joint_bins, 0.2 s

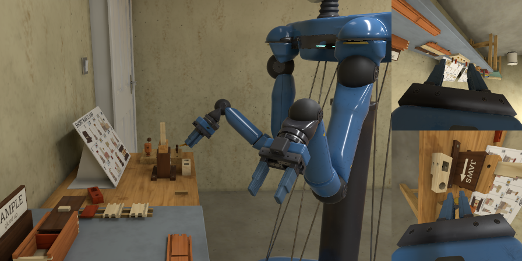R joints 38 -9 139 23 -91 51, 431 -378 122, 70 -5 -71, 71 19 68, 15. L joints 30 20 127 0 -97 0, 543 483 246, 66 39 -64, -50 87 1, 52. Torso joints 544. Base. Camera 911 1090 540, -32 -92 -23, -94 33 0

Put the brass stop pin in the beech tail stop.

107 124 133 108 133 90 0 128 128 128 128 128 128 140 128 128 128 128
